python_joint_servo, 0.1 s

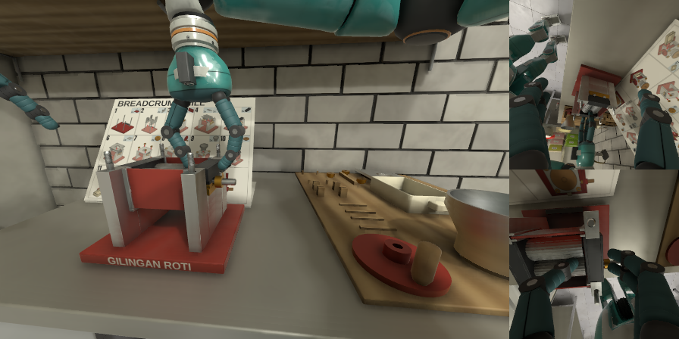R joints 99 40 -68 89 -84 99 6, 469 -52 135, -1 -3 -100, -44 -90 3, 42, tips 0 -32 145, 12 27 147, -12 28 147. L joints 96 67 -70 79 -58 87 28, 517 203 195, -6 -42 -91, 99 -13 0, 126, tips 0 75 146, 12 -74 146, -12 -74 147. Torso joints 479. Base. Head -20 14. Camera 196 -32 184, 91 -33 -24, -34 -94 0
right.servo_j([1.730, 0.695, -1.182, 1.547, -1.467, 1.720, 0.112])
right.gripper.move(0.042)
right.move_thumb(0.000, -0.032, 0.145)
right.move_index(0.012, 0.027, 0.147)
right.move_middle(-0.012, 0.028, 0.147)
left.servo_j([1.681, 1.169, -1.218, 1.386, -1.015, 1.515, 0.493])
left.gripper.move(0.126)
left.move_thumb(0.000, 0.075, 0.146)
left.move_index(0.012, -0.074, 0.146)
left.move_middle(-0.012, -0.074, 0.147)
torso.move(0.479)
base.move(0.000, 0.000, 0.000)
head.move(-0.349, 0.245)

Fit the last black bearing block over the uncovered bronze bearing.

right.servo_j([1.735, 0.695, -1.180, 1.544, -1.463, 1.725, 0.111])
right.move_thumb(0.000, -0.032, 0.146)
right.move_middle(-0.012, 0.028, 0.146)
left.move_middle(-0.012, -0.074, 0.146)
